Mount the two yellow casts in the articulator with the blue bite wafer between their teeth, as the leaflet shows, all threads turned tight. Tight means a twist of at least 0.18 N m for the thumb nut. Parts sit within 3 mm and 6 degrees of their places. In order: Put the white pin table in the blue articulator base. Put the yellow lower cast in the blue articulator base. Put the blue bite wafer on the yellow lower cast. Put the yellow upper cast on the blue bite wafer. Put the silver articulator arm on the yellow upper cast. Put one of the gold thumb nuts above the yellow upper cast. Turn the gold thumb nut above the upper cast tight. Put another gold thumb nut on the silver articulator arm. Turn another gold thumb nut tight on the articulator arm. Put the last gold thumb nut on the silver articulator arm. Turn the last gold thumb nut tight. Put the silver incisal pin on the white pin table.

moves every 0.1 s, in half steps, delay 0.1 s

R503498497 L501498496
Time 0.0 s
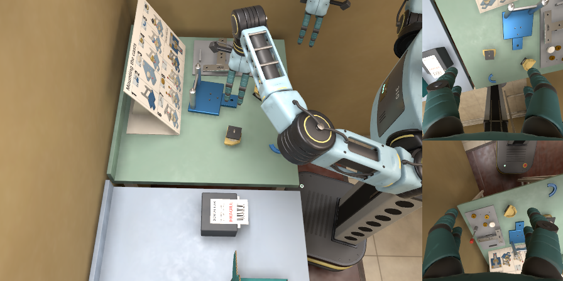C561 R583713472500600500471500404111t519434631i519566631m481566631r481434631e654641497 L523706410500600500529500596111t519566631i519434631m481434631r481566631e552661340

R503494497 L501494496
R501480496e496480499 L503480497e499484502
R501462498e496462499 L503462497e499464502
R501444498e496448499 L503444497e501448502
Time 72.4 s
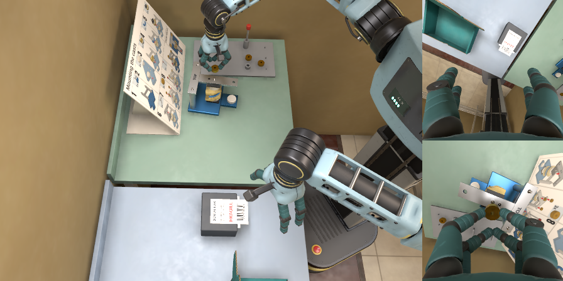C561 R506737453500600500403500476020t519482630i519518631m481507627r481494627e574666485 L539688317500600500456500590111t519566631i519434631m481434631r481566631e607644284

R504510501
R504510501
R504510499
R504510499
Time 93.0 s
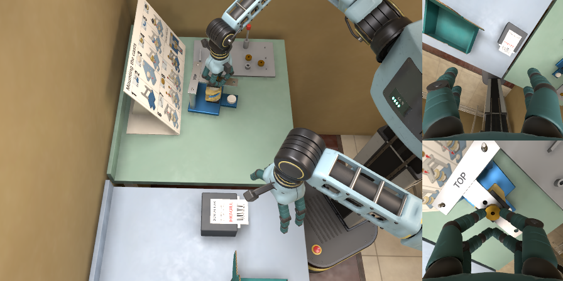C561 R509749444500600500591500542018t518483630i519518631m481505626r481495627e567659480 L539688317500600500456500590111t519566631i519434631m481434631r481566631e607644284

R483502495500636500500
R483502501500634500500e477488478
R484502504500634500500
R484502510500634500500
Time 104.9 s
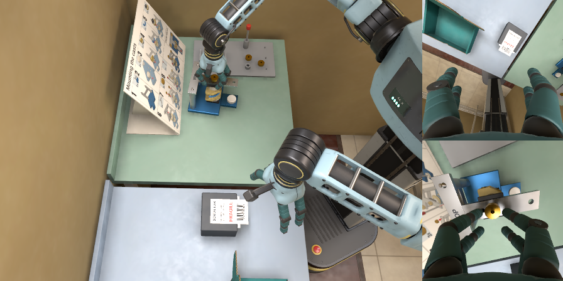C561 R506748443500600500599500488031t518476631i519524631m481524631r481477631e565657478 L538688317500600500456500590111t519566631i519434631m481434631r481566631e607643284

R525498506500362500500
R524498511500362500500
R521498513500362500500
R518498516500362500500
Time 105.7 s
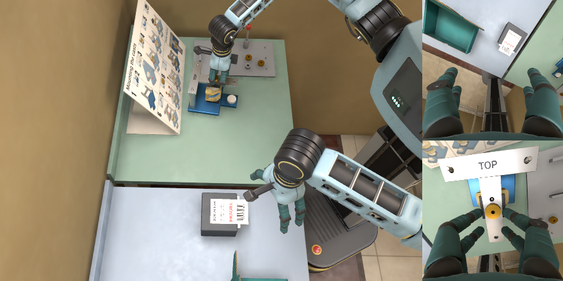C561 R511748447500600500514500599031t518476631i519524631m481524631r481477631e573665484 L539688317500600500456500590111t519566631i519434631m481434631r481566631e607643284

R496498522500360500500
R492496519500362500500
R487496515499362502500e488482492
R486496510500364500500e482476490
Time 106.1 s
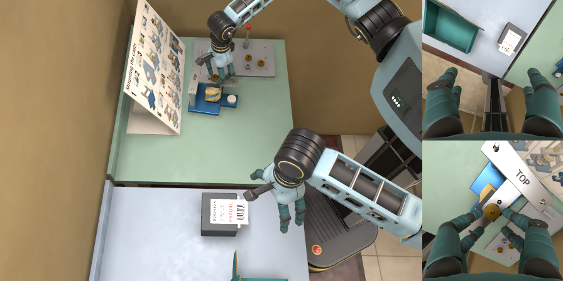C561 R510748451500600500428501570031t518476631i519524631m481524631r481477631e574666485 L539688317500600500456500590111t519566631i519434631m481434631r481566631e607643284

R485498508500372500500e477472487
R487496502500388500500
R492498500499426502500
hold
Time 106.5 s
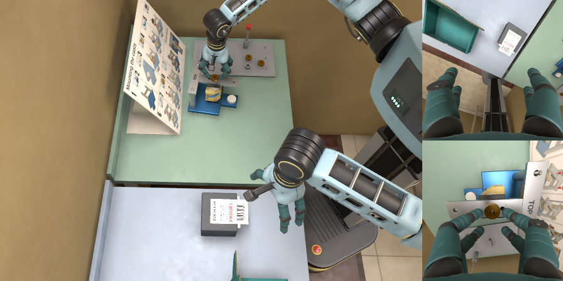C561 R507748453501600500400501504031t518476631i519524631m481524631r481477631e570662483 L538688317500600500456500590111t519566631i519434631m481434631r481566631e607644284

hold
R504496501500498500500
hold
hold
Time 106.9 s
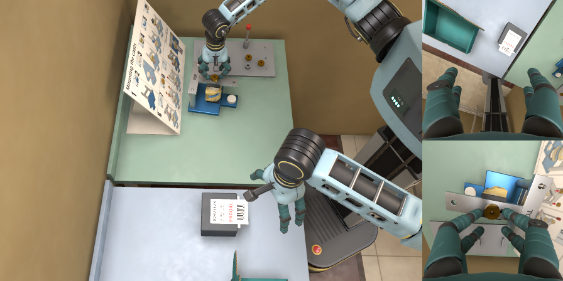C561 R506748453500600500400500494031t518476631i519524631m481524631r481477631e570662483 L539688317500600500456500590111t519566631i519434631m481434631r481566631e607644284

R504498499
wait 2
R506498500500502500500t500509500i500496500m500495500r500505500
R506498500500504500500
R506498500502508501500t500504500i500496500r500505500
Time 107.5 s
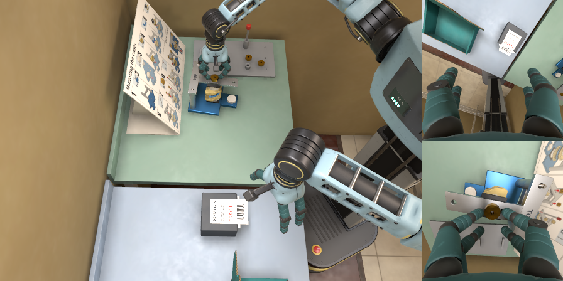C561 R507748453500600500400500495023t518482631i519521631m481521631r481479631e570662483 L539688317500600500456500590111t519566631i519434631m481434631r481566631e607644284

R506498500502512501500t500498500i500496500m500495500r500505500
R506500500500520500500i500501500m500496500r500505500
R508502500500534500500i500501500m500496500
R513502498500560500500t500509497i500488496m500489496r500511496
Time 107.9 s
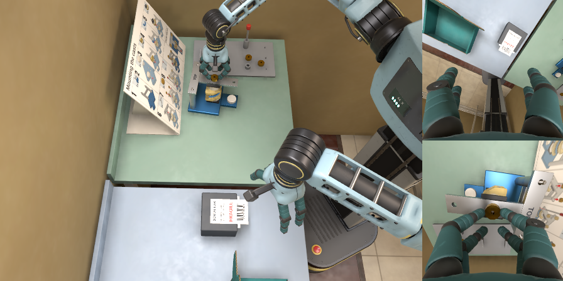C561 R507749453500600500400500507025t518480631i519521631m481516631r481485631e571663483 L538688317500600500456500590111t519566631i519434631m481434631r481566631e607644284

R520502498500588500500t500518493i500474489m500478489r500522489
R523500492499612502500t500524489i500466482m500471482r500530481
R522500488500628500500m500478486r500523486
R520498483500636500500i500467482m500480488
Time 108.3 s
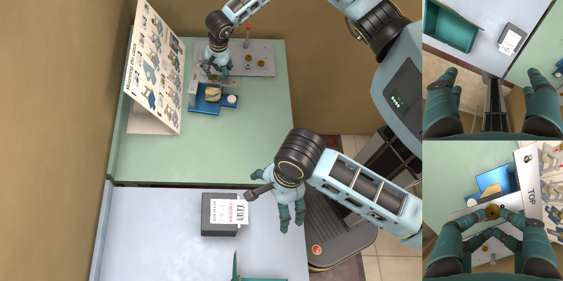C561 R510749452500600500422500562018t518483630i519518630m481505626r481495626e574666485 L539688317500600500456500590111t519566631i519434631m481434631r481566631e607644284

R517498480500640500500
R513498479500642500500
R509498478500642500500
R505498476500642500500e479472487
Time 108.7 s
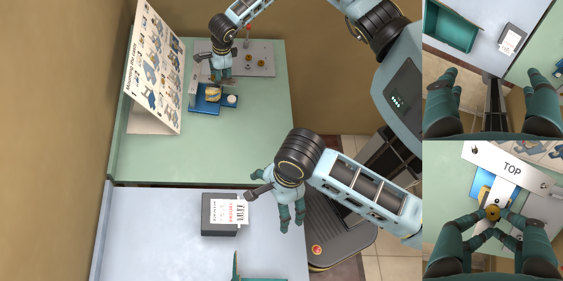C561 R511749448500600500494500600018t518483630i519518630m481506626r481495627e573665484 L539688317500600500456500590111t519566631i519434631m481434631r481566631e607644284

R501498477500640500500e472468481
R494498479500640500500e471470479
R491498483500638500500
R490498486500628500500
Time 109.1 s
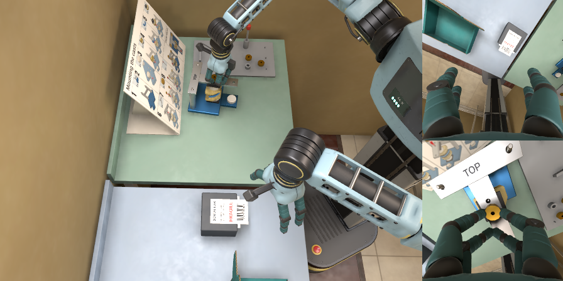C561 R510749445500600500570500571018t518483630i519518630m481505626r481495627e569660481 L538688317500600500456500590111t519566631i519434631m481434631r481566631e607643284

R488498490500610500500
R493498496500572500500
hold
hold
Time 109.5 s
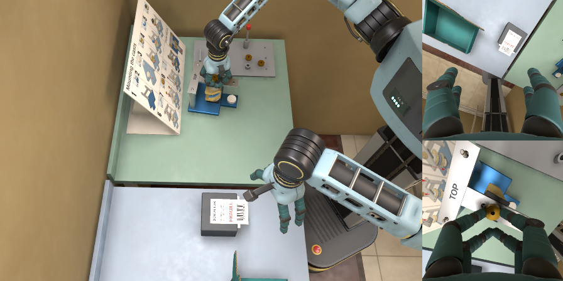C561 R508749443501600500596499528018t518483630i519518630m481505626r481495627e566657478 L539688317500600500456500590111t519566631i519434631m481434631r481566631e607643284

R504498499499502502500
hold
hold
hold
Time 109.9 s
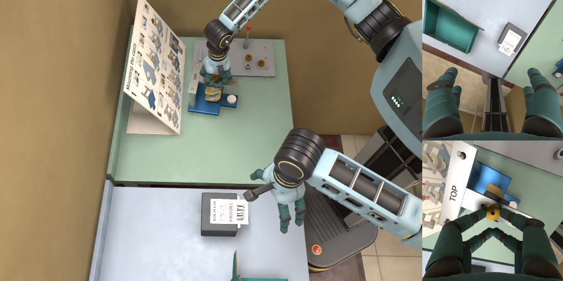C561 R508749443500600500596500528018t518483630i519518630m481505626r481495627e566658479 L539688317500600500456500590111t519566631i519434631m481434631r481566631e607643284

R502498499500508500500t501524489i500464479m500478485r500523485
R501498498500516500500i500463478m500477485r500523484
R498498499500528500500
R498498499500540500500
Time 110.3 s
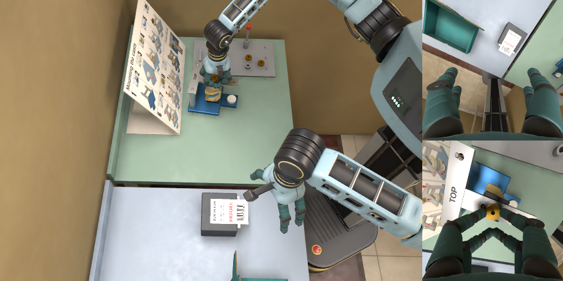C561 R508749443500600500598500520018t519483630i519518630m481505626r481495627e565657478 L539688317500600500456500590111t519566631i519434631m481434631r481566631e607643284

R496498499500552500500
R494498500500562500500
R493498502500566500500
R493498502500568500500e492496491
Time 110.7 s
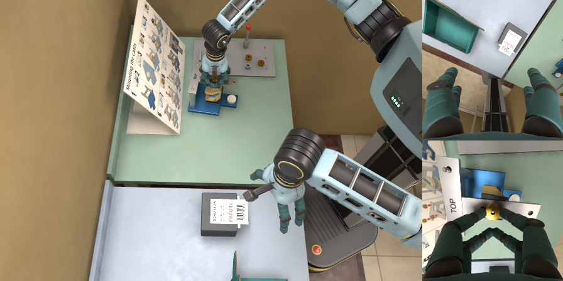C561 R506749443500600500599500486018t519483630i519518630m481505626r481495627e564656476 L538688317500600500456500590111t519566631i519434631m481434631r481566631e607643284

R495498503499558502500
R498498501499548502500
R498498501500540500500
R499498502500538500500
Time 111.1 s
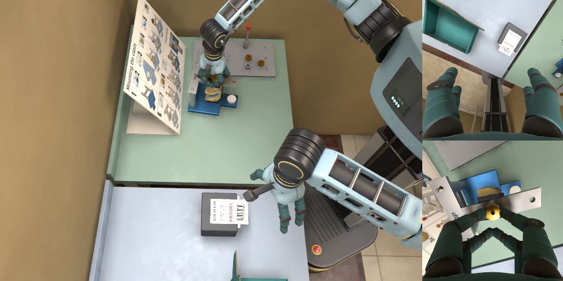C561 R505749444500600500591500458018t519483630i519518630m481505626r481495627e563656476 L539688317500600500456500590111t519566631i519434631m481434631r481566631e607643284

R499498502500538500500
R499498504502538501500
R499498504502538501500
R499498504500538500500
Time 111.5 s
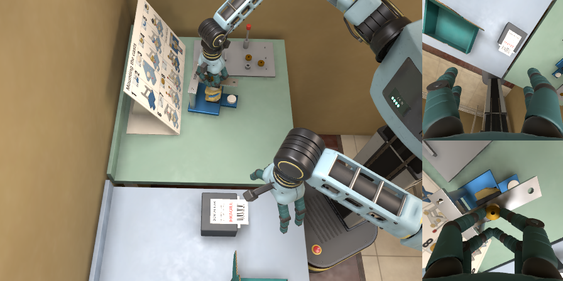C561 R504749444500600500577500436018t519483630i519518630m481505626r481495627e562655475 L539688317500600500456500590111t519566631i519434631m481434631r481566631e607643284

R499498504500538500500
R501498504500538500500
R501498504500538500500
R501498504499538502500
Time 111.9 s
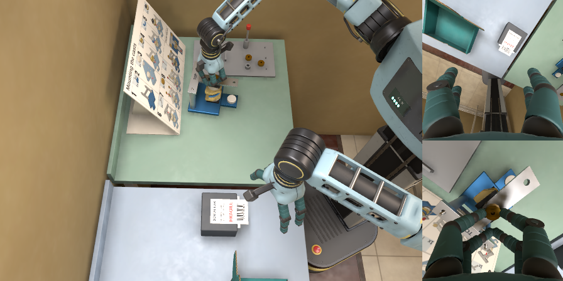C561 R503749445501600500561500421018t519483630i519518630m481505626r481495627e562654474 L539688317500600500456500590111t519566631i519434631m481434631r481566631e607643284

R501498504499538502500
R501498504500536500500
R501498502500530500500e497502497
R502498501502522501500
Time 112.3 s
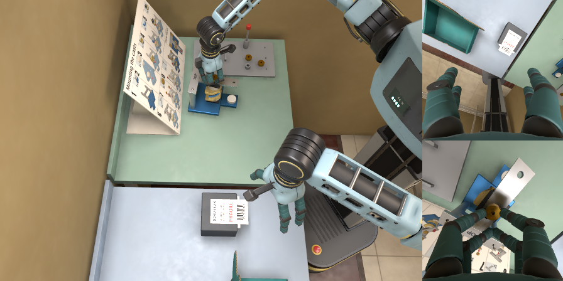C561 R502749446500600500543500410018t518483630i519518630m481505626r481495627e562654474 L539688317500600500456500590111t519566631i519434631m481434631r481566631e607643284

R504498501502516501500
R504498499500494500500
hold
hold
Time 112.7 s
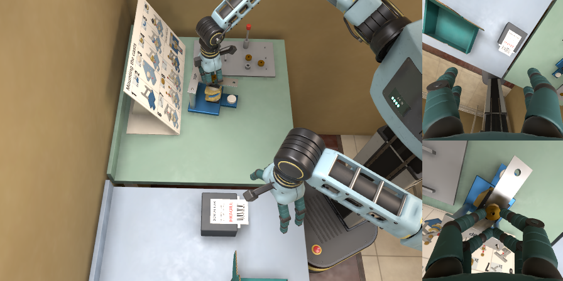C561 R502749446500600500541500409018t518483630i519518630m481505626r481495627e562654474 L538688317500600500456500590111t519566631i519434631m481434631r481566631e607643284

hold
hold
R504498501499516502500
R503498503499528502500
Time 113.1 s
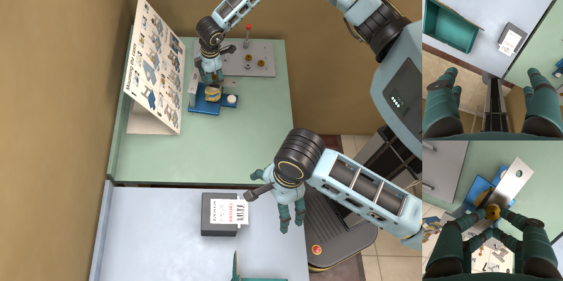C561 R502749446500600500541500409018t518483630i519518630m481505626r481495627e562654474 L539688317500600500456500590111t519566631i519434631m481434631r481566631e607643284

R503498505500536500500
R503498505500534500500
R503498503502524501500
hold
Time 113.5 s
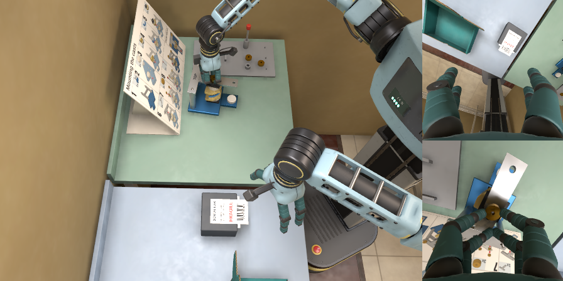C561 R502749447500600500524500403018t518483630i519518630m481505626r481495627e562654474 L538688317500600500456500590111t519566631i519434631m481434631r481566631e607643284

hold
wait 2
R504498501500514500500
R505498504500524500500
R505498504500522500500
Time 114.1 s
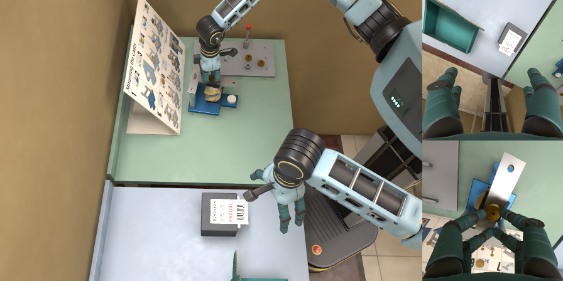C561 R502749447500600500519500402018t518483630i519518630m481505626r481495627e562654474 L538688317500600500456500590111t519566631i519434631m481434631r481566631e607643284

hold
hold
hold
R505498497500488500500
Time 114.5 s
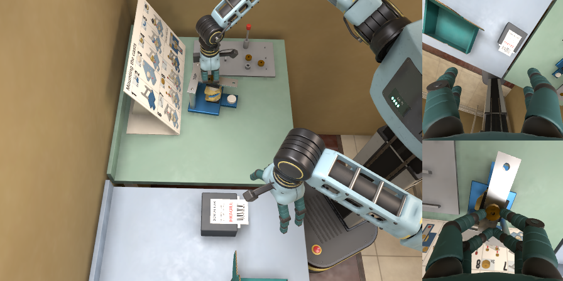C561 R502749447500600500512500401018t518483630i519518630m481505626r481495627e562654474 L538688317500600500456500590111t519566631i519434631m481434631r481566631e607643284

R506498495500474500500
R506498494500464500500
R506498494499460502500
R506496494499460502500
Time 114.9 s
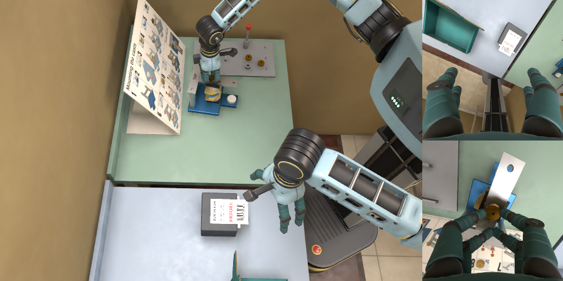C561 R502749447500600500527500404018t518483630i519518630m481505626r481495627e562654474 L538688317500600500456500590111t519566631i519434631m481434631r481566631e607643284

R508496494500458500500
R508498494500458500500i501463477
R509498492500458500500
R509496492500458500500
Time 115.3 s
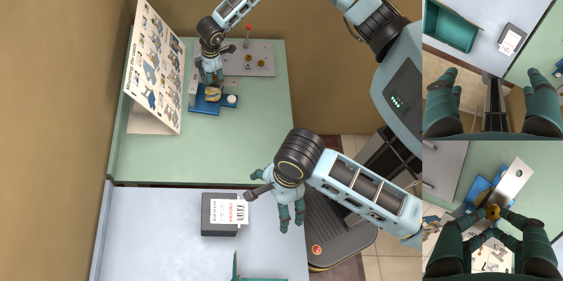C561 R503749446500600500550500413018t520483630i519518630m481505626r481495627e562654475 L538688317500600500456500590111t519566631i519434631m481434631r481566631e607643284

R509496492500460500500
R508496494500472500500
hold
Rt498524489i501463477
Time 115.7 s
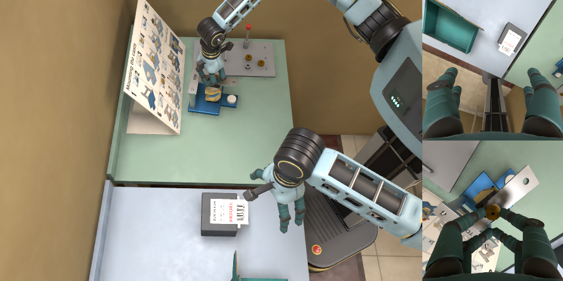C561 R503749445500600500566500425018t520483630i519518630m481505626r481495627e562654475 L538688317500600500456500590111t519566631i519434631m481434631r481566631e608643284

Ri502463477
Ri502463477
Ri502463477
Ri502463477
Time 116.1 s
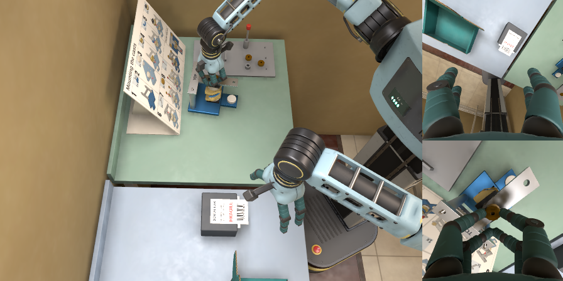C561 R503749445500600500567500426018t519483630i519517630m481505626r481495627e562654475 L538688317500600500456500590111t519566631i519434631m481434631r481566631e608643284

R504498499500496500500i502463477
R507496498500486500500t500524489i502463477
R507496496500474500500i502463477
R507496496500478500500i502463477
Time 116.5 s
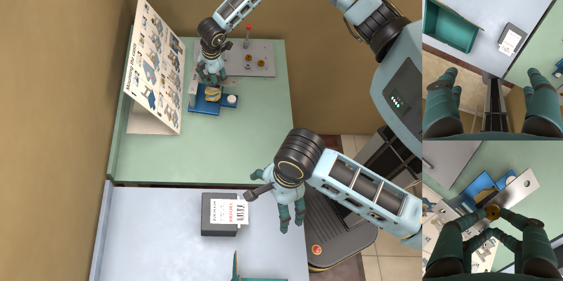C561 R503749445500600500572500430018t519483630i519517630m481505626r481495627e562654475 L538688317500600500456500590111t519566631i519434631m481434631r481566631e608643284

R507496498500486500500i502463477
Ri502463477
Ri502463477
Ri502463477
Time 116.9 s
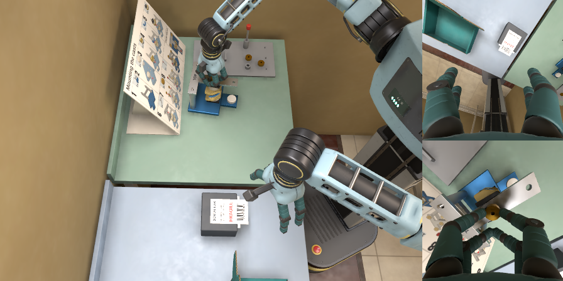C561 R504749444500600499576499435018t519483630i519517630m481505626r481495627e562654475 L538688317500600500456500590111t519566631i519434631m481434631r481566631e608643284

Ri502463477
Ri502463477
R504498499502498501500i502463477
R507496498502486501500i502463477
R507496496500476500500i502463477
R507496498500478500500i503463477
Ri503463477
